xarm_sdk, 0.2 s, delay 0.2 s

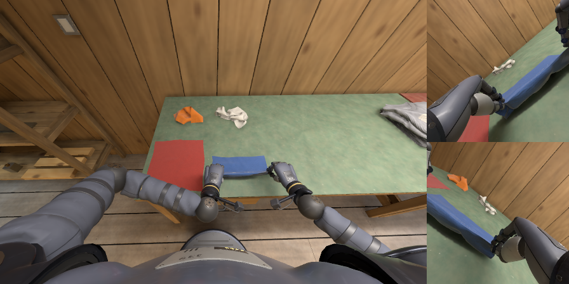R 424 -261 855, 49 9 -87, 85 15 50, 0, tips 17 38 124, 22 51 126, 5 49 125, -13 47 122, -27 49 110. L 416 -28 854, 49 -9 -87, -85 15 -50, 0, tips 16 -40 126, 22 -52 126, 6 -49 126, -13 -47 122, -28 -49 109. Base. Head 0 52. Camera 125 0 1453, 62 0 -79, 0 -100 0
right.set_servo_cartesian([423.9, -261.3, 855.5, 149.9, -0.1, 99.8])
right.set_gripper_position(0)
right.move_thumb(17.0, 38.3, 124.2)
right.move_index(21.6, 51.3, 125.9)
right.move_middle(5.0, 49.4, 125.4)
right.move_ring(-12.7, 47.1, 121.6)
right.move_little(-27.2, 48.7, 109.6)
left.set_servo_cartesian([415.6, -27.6, 854.3, -150.1, 0.0, -100.2])
left.set_gripper_position(0)
left.move_thumb(15.9, -40.2, 126.0)
left.move_index(22.0, -51.5, 126.1)
left.move_middle(6.5, -49.4, 126.4)
left.move_ring(-12.8, -46.8, 121.7)
left.move_little(-27.6, -48.7, 109.0)
base.move(0.0, 0.0, 0.0)
head.move(0.0, 52.0)

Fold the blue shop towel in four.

right.set_servo_cartesian([383.5, -262.4, 830.1, 141.4, 0.0, 99.9])
right.move_thumb(19.1, 71.5, 107.0)
right.move_index(19.1, 30.4, 115.6)
right.move_middle(5.0, 39.7, 119.9)
right.move_ring(-12.7, 47.0, 121.6)
right.move_little(-27.1, 49.5, 109.6)
left.set_servo_cartesian([375.5, -28.0, 829.5, -141.8, 0.1, -100.2])
left.move_thumb(19.3, -80.0, 106.2)
left.move_index(18.7, -30.5, 116.0)
left.move_middle(4.9, -37.3, 119.6)
left.move_little(-28.0, -49.2, 108.9)
